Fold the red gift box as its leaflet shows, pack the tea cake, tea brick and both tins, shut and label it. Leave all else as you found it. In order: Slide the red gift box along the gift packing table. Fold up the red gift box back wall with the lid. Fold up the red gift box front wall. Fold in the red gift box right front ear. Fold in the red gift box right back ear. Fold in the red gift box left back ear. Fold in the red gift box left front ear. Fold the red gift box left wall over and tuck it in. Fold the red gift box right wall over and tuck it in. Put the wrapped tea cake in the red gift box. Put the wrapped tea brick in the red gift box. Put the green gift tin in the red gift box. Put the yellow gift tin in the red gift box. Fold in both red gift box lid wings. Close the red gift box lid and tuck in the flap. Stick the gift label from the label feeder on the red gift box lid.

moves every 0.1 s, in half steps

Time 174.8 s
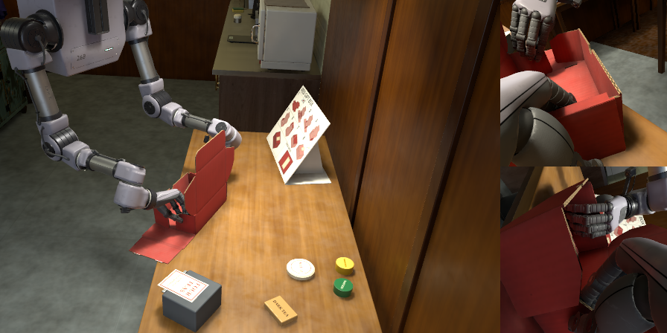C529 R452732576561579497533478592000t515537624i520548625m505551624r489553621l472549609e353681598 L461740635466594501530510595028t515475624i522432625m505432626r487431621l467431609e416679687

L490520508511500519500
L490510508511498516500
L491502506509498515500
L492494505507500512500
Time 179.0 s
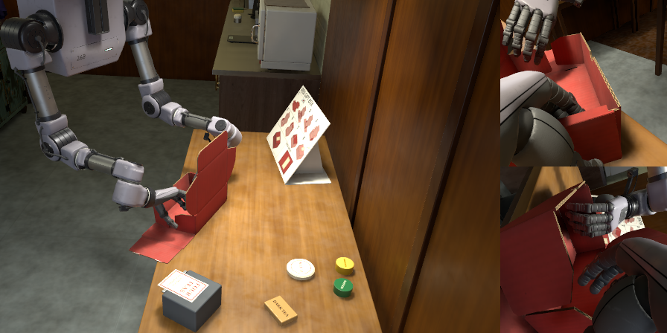C529 R451730576562579497533478592070t515504624i524589626m505589625r485589621l463589609e351681599 L460737636463593504529508595028t515475624i522432625m505432626r487431621l467431609e416679688

R467446496
R468446494
R473450494
R479462499
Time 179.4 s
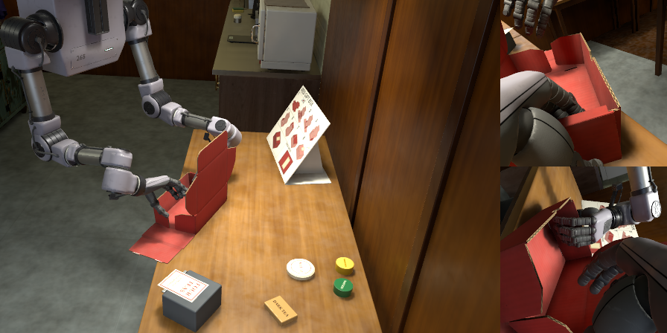C529 R445720575561579497533478592070t515504624i524589626m505589625r485589621l463589609e344682599 L460737636463593504529508595028t515475624i522432625m505432626r487431621l467431609e416679688

R488482500
hold
hold
hold
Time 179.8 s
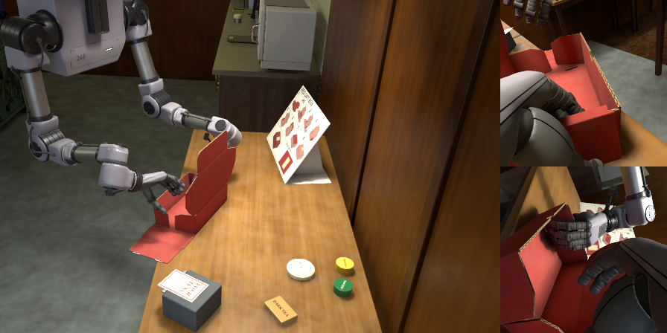C529 R443716575562579497533478592070t515504624i524589626m505589625r485589621l463589609e343682599 L460737636463593504529508595028t515475624i522432625m505432626r487431621l467431609e416679688

R489508491506502499500t500497500i500504500m500504500r500504500l499503499 L499490502497506501500t500503500i500497500m500497500r500497500l499497500
R474516481512506500500t500493500i501507500m500507500r499507500l499506498 L498480503494510501500t500507500i501493500m500493500r499493500l499493500
R449528468521510501500t500490500i501510500m500510500r499510500l498508497 L498470503492508497500t500510500i501491500m500490500r499490500l498490500
R432538461528514501500t500489500i501510500m500510500r499511500l498508497 L498462503488502492500t500511500i501489500m500489500r499489500l498492500
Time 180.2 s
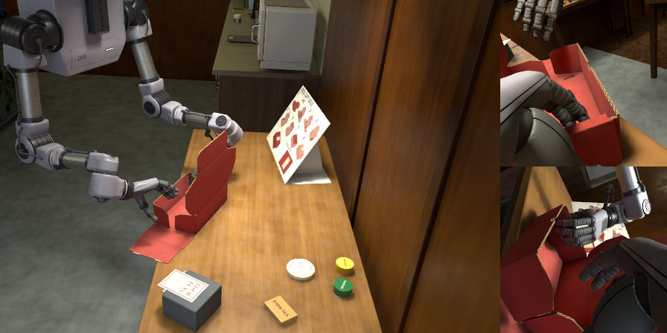C529 R438719571561579501537470588084t515497624i525596626m505596626r485596622l462595607e335682592 L460733637464593502533511594040t515481624i523425625m505425626r487425621l466424609e416679689

R423542460529516502500t500490499m500510500r499510500l498507497 L500454504483498486500l499494500
R422542462531518503500i501505499 L504444505476496482500l499496500
R427540465529518502500 L507440504471494482500
R424542466529520502500l500501499 L507438497468494484500
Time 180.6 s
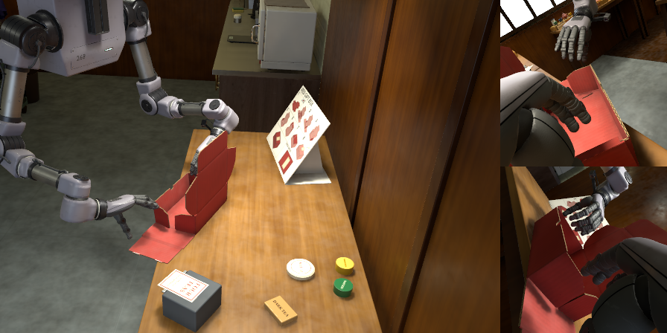C529 R419729562560579512549451572096t515488623i526605625m505606626r484606622l460601603e318677579 L461720637477596483533524591055t515488624i524418625m505418626r486418621l465418609e411680699

R422542469527522503500 L494454468470500495500
R424540470526524504500 L487470435472508506500
R422538469523524505500 L481476414473512509500
R422538474523526505500 L479474413473512509500
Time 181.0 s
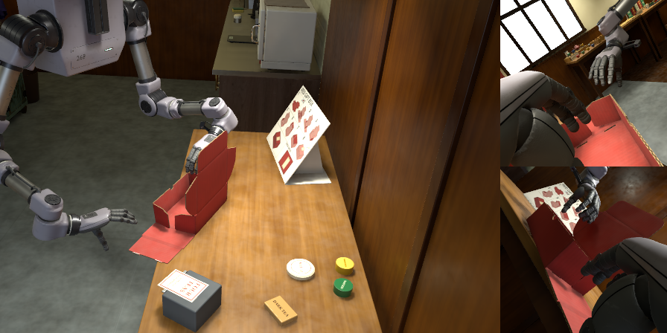C529 R403737556560578516562442552096t515488623i526605625m505606626r484606622l460602603e306670572 L458713622473590465537543583055t515488624i524418625m505418626r486418621l465418609e411680696

R418538481522526507500 L477474417472512511500
R419536482522526507500 L479474422475512510500
R419534479520528506500 L482478439480510506500
R423532479517528506500 L487486461486506503500
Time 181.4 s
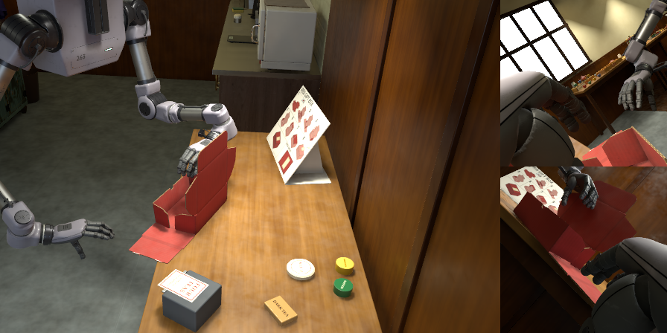C529 R388744552560578516572438532096t515488623i526605625m505606626r484606622l460602603e298665570 L454708608466582454540557572055t515488624i524418625m505418626r486418621l465418609e413679684

R436526485513522506500 L493494481493502503500
R460516491508514503500
R483508494
R494502498502502501500
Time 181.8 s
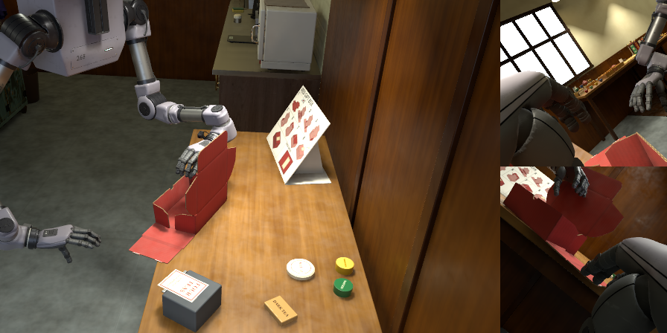C529 R378748549560579514577439519096t515488623i526605625m505606626r484606622l460602603e294663569 L453707606464580452540559570055t515488624i524418625m505418626r486418621l465418609e413679682

hold
hold
hold
B501494510
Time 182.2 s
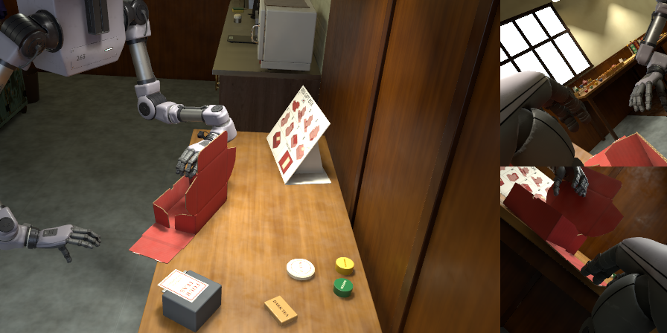C529 R378748550559579515577439519096t515488623i526605625m505606626r484606622l460602603e294663569 L453707606464580452540559570055t515488624i524418625m505418626r486418621l465418609e413679682

B502485528
B504475546
B505469557
B506468559
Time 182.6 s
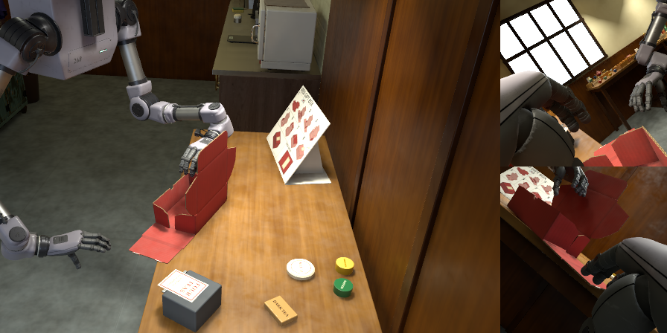C529 R387748544557579521574439527096t515488623i526605625m505606626r484606622l460602603e301663554 L455707609470580448531559574055t515488624i524418625m505418626r486418621l465418609e406679680

B505473551
B503481536
B501491517
hold
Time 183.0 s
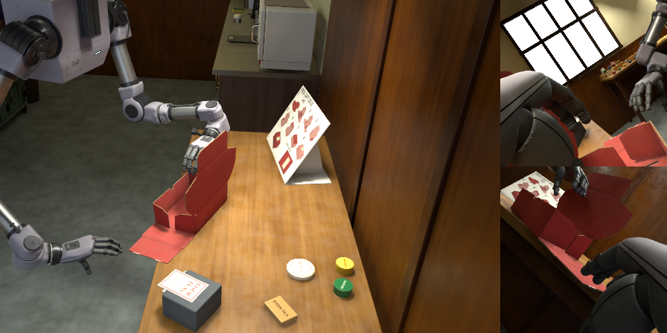C529 R396748539554579528571439536096t515488623i526605625m505606626r484606622l460602603e310663539 L456707611476580445523559577055t515488624i524418625m505418626r486418621l465418609e400679677

hold
hold
hold
hold
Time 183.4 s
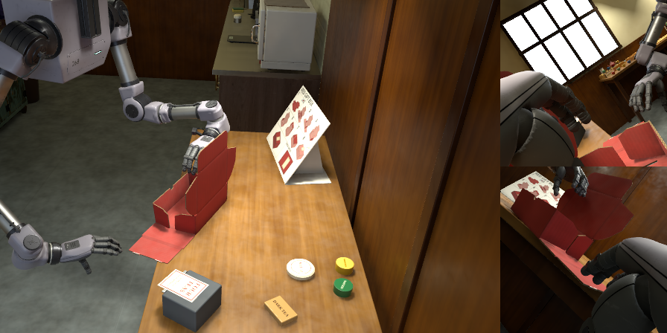C529 R396748540555579527571439535096t515488623i526605625m505606626r484606622l460602603e310663540 L456707611476580445523559577055t515488624i524418625m505418626r486418621l465418609e400679677

hold
R511512505 L504508493500502500500t500498500i500501500m500502500r500501500l500502500
R520522510501502498500 L507520485500504500500t500496500m500501500r500502500
R518518509 L514534474501508498500t500491499i500504499m500502499
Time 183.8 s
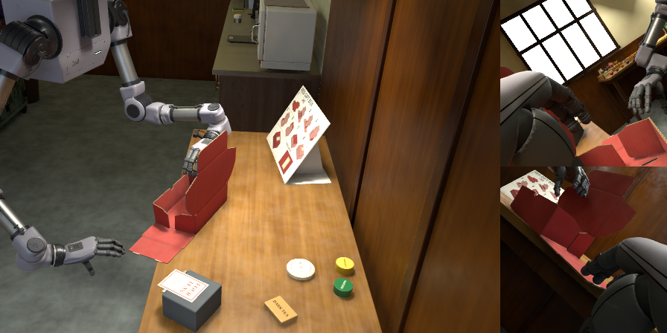C529 R398751541556578527570438535096t515488623i526605625m505606626r484606622l460602603e312665542 L457710609475580446525559577052t515486624i524419625m505419626r486419621l465419609e401678676

L516544468501508498500t499500500i500501500m500501500
L512550474500506500500t500502500
L504556490
L501566503
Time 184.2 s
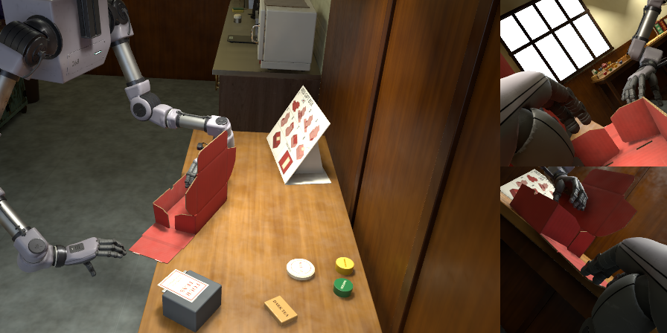C529 R398751541555579527571438535096t515488623i526605625m505606626r484606622l460602603e313666542 L459720605473580447528559576051t515486624i524419625m505420626r486419621l465419609e409675671

L501572503t500501500
L500568500
L503552499
L502540501
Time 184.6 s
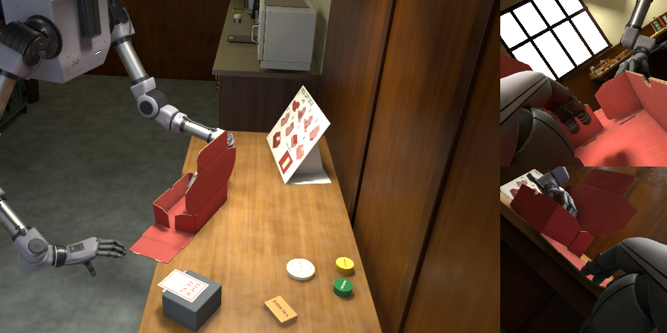C529 R398751541555579527571438535096t515488623i526605625m505606626r484606622l460602603e313666542 L459735605473580447527559576052t515486624i524419625m505420626r486419621l465419609e415672670

L502530501
L499522502
L497518501
R500500500 L494516501
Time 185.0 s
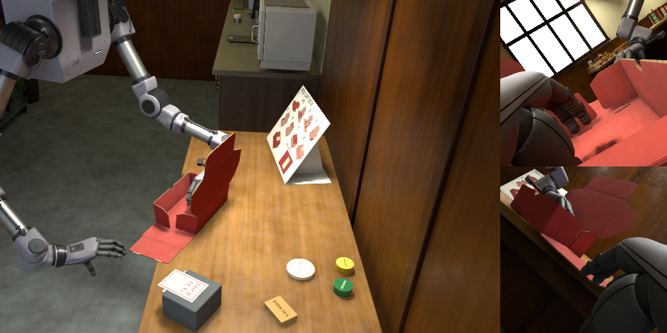C529 R398751541555579527571438535096t515488623i526605625m505606626r484606622l460602603e313666542 L460738606476582449528557577051t515485624i524419625m505420626r486419621l465419609e417671669

hold
Lt499503501
Lt498505501
R501502498 Lt498506501
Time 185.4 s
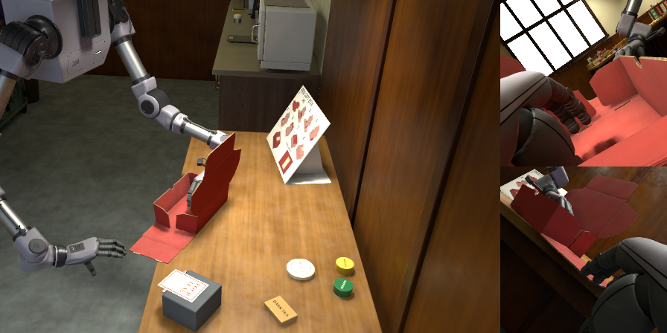C529 R399751541555579527571438535096t515488623i526605625m505606626r484606622l460602603e313666542 L461738606477583450528555579048t516482624i524419625m505420626r486419621l465419609e416671669

R505516496 Lt498507501
R513532494500498500500 Lt498508500
R519546500501498498500 Lt498509500
R523554505 Lt498510500
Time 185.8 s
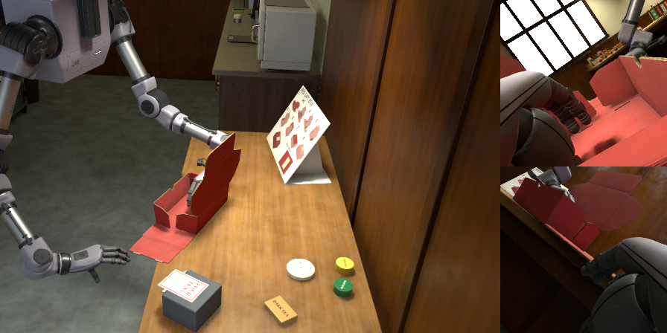C529 R401759541556578528570437535096t515488623i526605625m505606626r484606622l460602603e322670544 L461738606477583450528555578048t516483624i524419625m505420626r486419621l465419609e416671669

R527546513501500498500 Lt497511500
R532530513501500498500 Lt497511500
R529520511501500498500 Lt497512500
R522514510 Lt497513500
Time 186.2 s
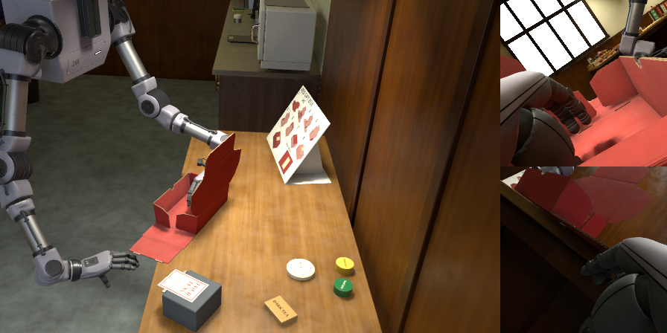C529 R408765544557577529569436534096t515488623i526605625m505606626r484606622l460602603e337674546 L461738605477583449528555578048t516483624i524419625m505420626r486419621l465419609e417671669

hold
R502502501 Lt497514500
Lt496515500
Lt496515500
R500498500t500505502i500498501m500499500r500498500l500499501 Lt496516500
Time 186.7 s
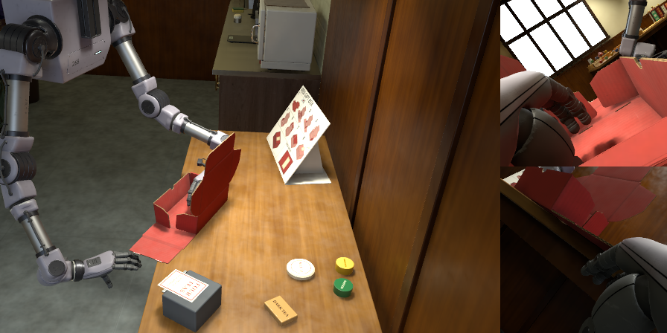C529 R409766544557577529569436534096t515488623i526605625m505606626r484606622l460602603e339675546 L461738605476583449528556578049t516484624i524419625m505420626r486419621l465419609e417671669

R500488500t500509502i500495501m500495500r500495500l501497502 Lt496516500
R500476500t500511502i499492501m500492500r501492500l501494503 Lt496517500
R502464501t500512500i499491500m500490500r501490500l502492504
R505454503i499490500m500489500r501489500 Lt496518499
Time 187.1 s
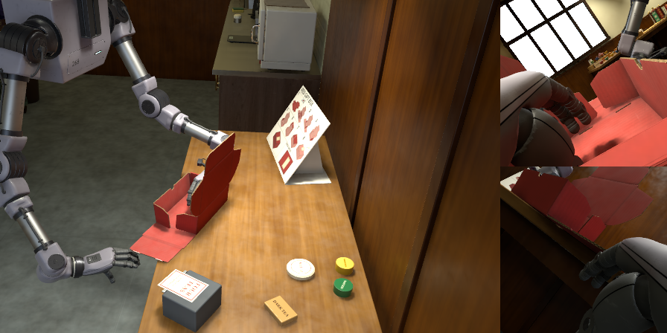C529 R409761544557577529569436534084t515498625i525596626m505598626r485598622l462596606e331674547 L461738605476582449528556578049t515484624i524419625m505420626r486419621l465419609e417671669

R508446505499498497500i499490500m500489500r501489500l501495502
R515442507500494496500i499490500m500489500r501489500l501494502 Lt496518499
R523440508502488497500t500500498i499490500m500490500r501494500l502493502 Lt496518499
R528436508502484497500t500504500i500496500m500495500r500495500l502492501 Lt496519499
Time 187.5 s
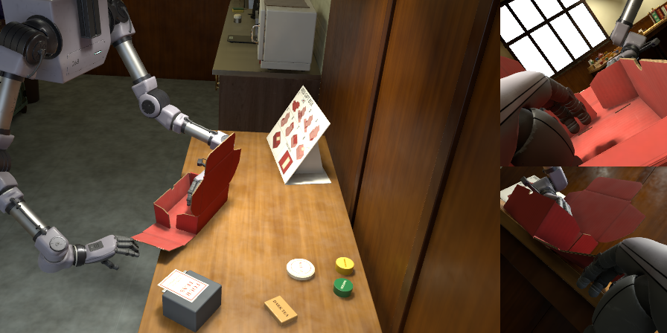C529 R412749546557576532566435537064t515504624i524583626m505583626r486584622l463589609e322671545 L461738605476582449528556578050t515485624i524419625m505420626r486419621l465419609e417671669

R533434512502480497500t500505500i500497500m500497500r500496500l501494500
R534436514502476497500t500505500l501496500
R537436516501476498500t500504500l500498500
R534438522500478500500t500504500 Lt498518499
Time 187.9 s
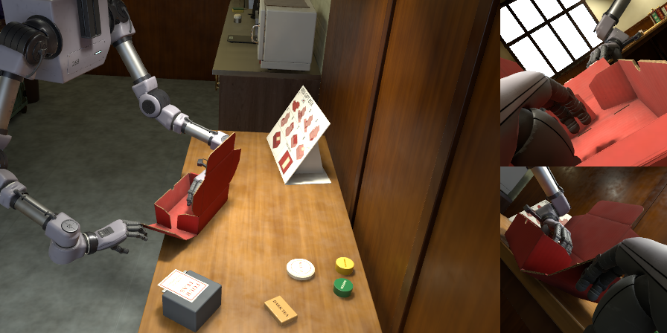C529 R419735549553574541558433546055t515510624i524581626m505579626r486581622l465582609e322669542 L461738605476582448528557577051t514485624i524419625m505420626r486419621l465419609e417671669

R530442531503480499500t500506500i500496500m500499500
R527446539504482498500t500502500i500501500m500501500
R527450543504484498500 Lt499517499
R525456549504484498500 Lt499516499
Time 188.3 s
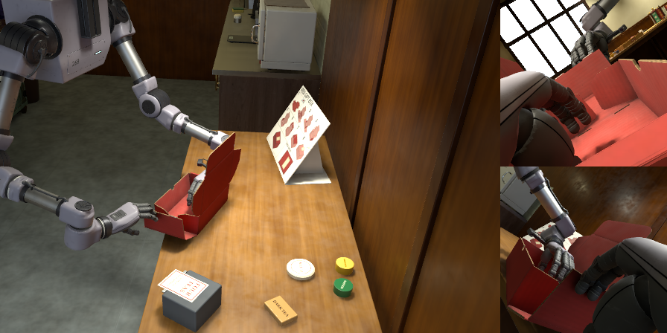C529 R425723557547573549551432553050t515514624i523577626m505580626r486581622l465581609e324670542 L461738605476582448528557577051t514486624i524419625m505420626r486419621l465419609e417671669

R527464555502488497500i500505500
R527470558501490498500i501505500 Lt499514499
R526480552500490500500 Lt499513499
R524490548500490500500t500501500i500499500 Lt500512499
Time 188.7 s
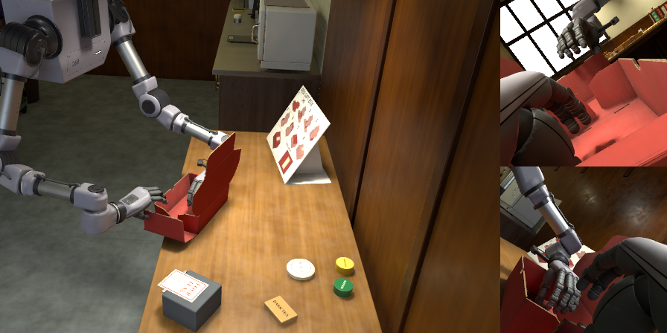C529 R431717568543572554545431556054t515512624i524582626m505580626r486581622l465581609e328674548 L461738605476582449528556578052t515486623i524419625m505420626r486419621l465419609e417671669

R520502546502492501500 Lt500510499
R521510545501490498500 Lt500509499
R524520541501488498500t499502500
R521524537500488500500t499503500 Lt500508500
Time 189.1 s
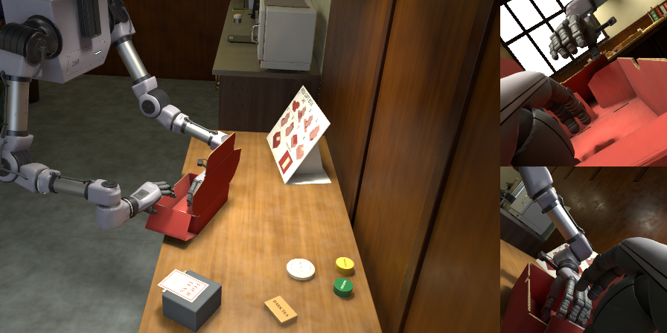C529 R435719577539572557541431559054t515512624i524580626m505580626r486581622l465581609e336678557 L461738605476583449528556578053t515487621i524419625m505420626r486419621l465419609e417671669

R523522531500488500500
R525520523500490500500t500503500 Lt500507501
R524524518495492504500
R516524515490492508500 Lt501506501
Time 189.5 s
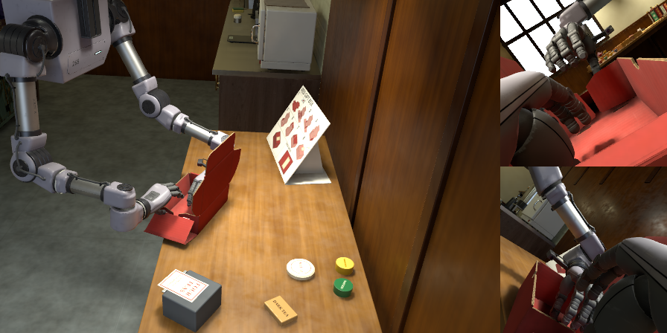C529 R440723582534573559537432563051t515514624i524580626m505580626r486581622l465581609e346680562 L461738605476583449529556578052t515487622i524419625m505420626r486419621l465419609e417671669

R507524514482492513500
R503522514476492515500 Lt501506500
R499522513473492521500t501499500
R499522513473492523500 Lt501505501
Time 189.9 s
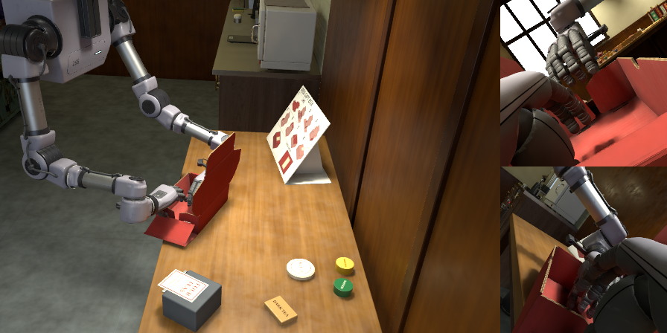C529 R441728585522585548539447575050t514515624i524580626m505580626r486581622l465581609e351681570 L461738605477583449529556578052t515487622i524419625m505420626r486419621l465419609e417671669

R500524512477494525500 Lt501504501
R498526511481494526500t501498500 Lt501504501
R495524508486492522500 Lt501504501
R496518507492492516500 Lt501504501
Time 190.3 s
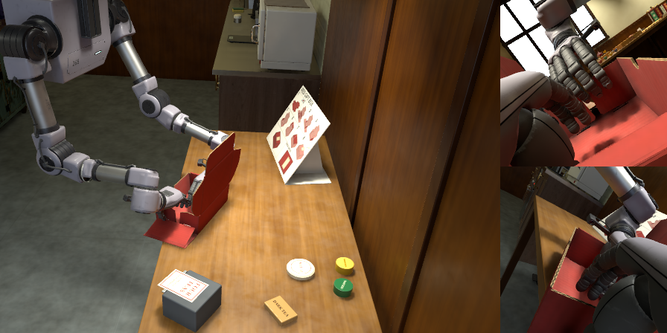C529 R441733586504593536543466584051t515515624i524580626m505580626r486581622l465581609e358681577 L461738605476583449529556578051t515486622i524419625m505420626r486419621l465419609e417671669

R495512504496496510500t501498500 Lt501503501
Rt501497500
hold
Lt501503502
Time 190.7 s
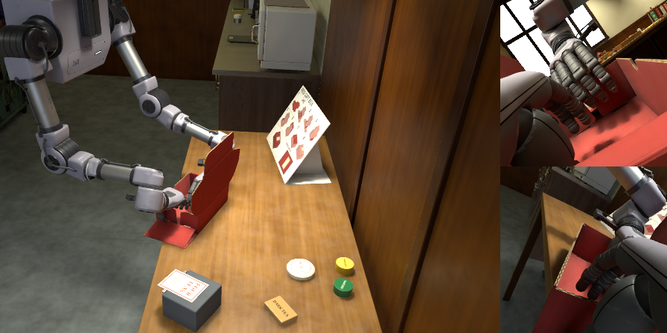C529 R440735587500594534543469585052t515514624i524580626m505580626r486581622l465581609e360681578 L461738605476583449529556578050t516485622i524419625m505420626r486419621l465419609e417671669

hold
R498500499501500498500t500501500i500498500m500498500r500498500l500498500
R498494496509500494500t499505500i499495500m500494500r500495500l501495500
R496488491520500487500t499509500i499491500m500491500r501492500l502492500 Lt500506501
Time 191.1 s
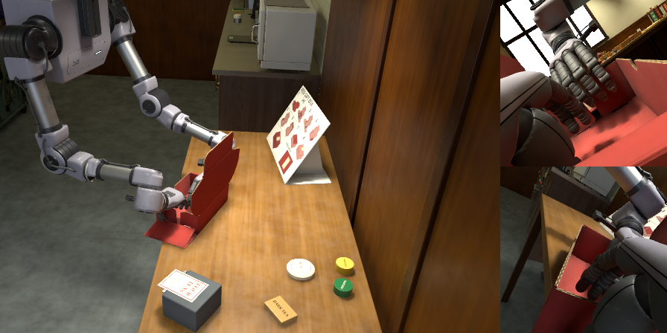C529 R440734587501594535542468585051t516513624i523579626m505579626r486580622l465580609e360681577 L461738605476583449529556578049t516483624i524419625m505420626r486419621l465419609e418670669

R495484485525500483500t499511500i499495500m500494500r501490500l502490500
R495482485526502478500t500504500i499494500m500494500r500495500l501495500 Lt500507501
R495482485525506476500t500503500i500496500r500496500l501496500 Lt499507501
R495484485525508476500t500499500i500499500m500499500 Lt499508501
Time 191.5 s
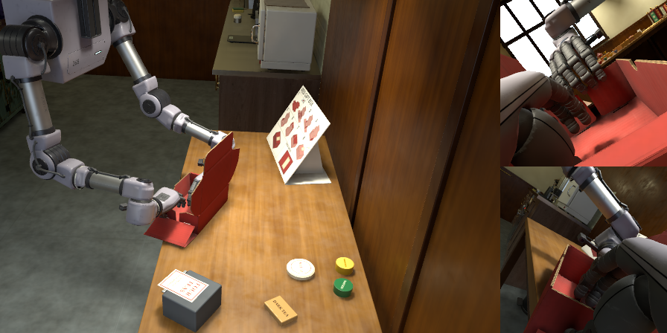C529 R440730584516584552536446576033t515522624i523570626m505570626r487570622l467571609e355680567 L461738605476583449529556578049t516483624i524419625m505420626r486419621l465419609e418670669

R497486486526508478500t501510498i500495499m500497499
R499488490524506482500t502522494i499489497m500494498 Lt499509501
R504490500516504486500t502527492i499486496m500492497r500495500l501495500
R507492512511500490500t499494502i500503501m500502501r500499500l500501500 Lt499510501
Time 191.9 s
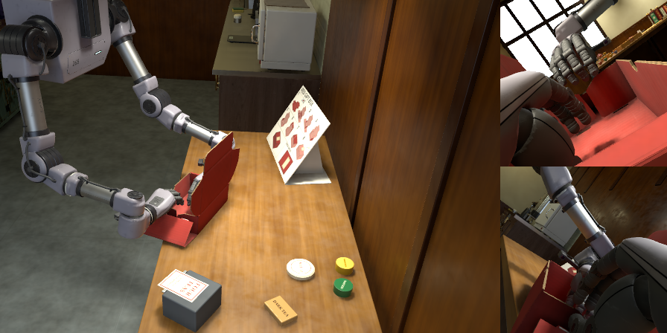C529 R441726583529572564531430564006t516541620i522560623m505564624r487568622l468568609e353679561 L461738605475582449528556578049t516483624i524419625m505420626r486419621l465419609e418670669

R511498524t498482505r500501500l500501500 Lt499510500
R511500528501500498500t498476506 Lt499511500
R507502533t499484502
R503502533t500490501 Lt498512500
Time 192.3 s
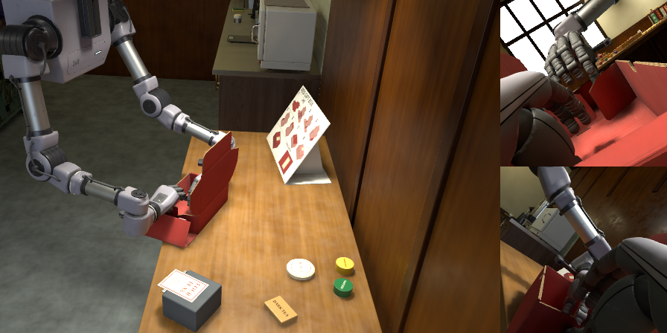C529 R444726588530569565529428563033t514521625i522568625m505568626r487569622l467569609e355680565 L461738605475582449528556577049t516484624i524419625m505420626r486419621l465419609e418670669

R501502532t501496501
R497502531t501500500 Lt498513500
R493502529t501503500
R490502522t501505500 Lt498513500
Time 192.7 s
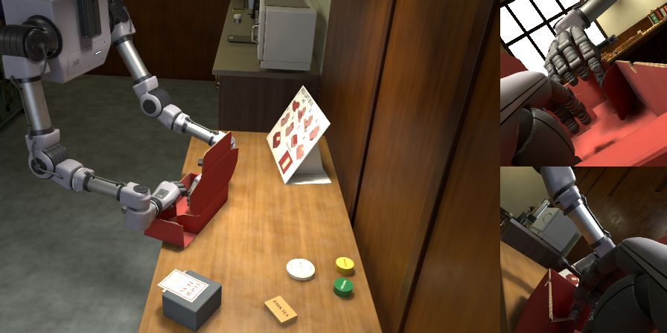C529 R443726595530570565529428563037t515517625i522568625m505569626r487569622l467569609e354681571 L461738605475582449528557577049t516484624i524419625m505420626r486419621l465419609e418670669

R489502517t501506499 Lt497514500
R490502512t500507499
Rt500507499 Lt497515500
R496500502t500506499
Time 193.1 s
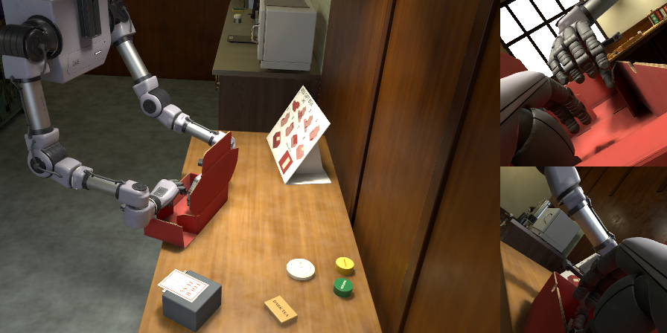C529 R442726597530570565529428563031t515522625i522568625m505569626r487569622l467569609e352681573 L461738605475582449528557577050t516484624i524419625m505420626r486419621l465419609e418670669

hold
Rt501503499
Lt497516499
hold
Rt501501500
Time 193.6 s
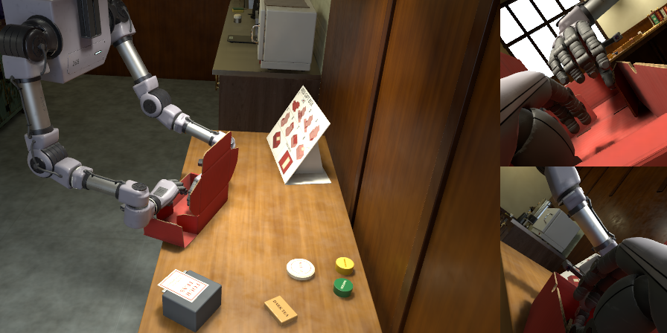C529 R442726598530569565529428563027t515527624i522568625m505569626r487569622l467569609e352681573 L461738605475582449528557577051t516485624i524419625m505420626r486419621l465419609e418670669

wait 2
Rt501500500
Lt497514500
hold
Lt497514499
R498500499
R505496489t501500501
R512488474t501499501 Lt497512500
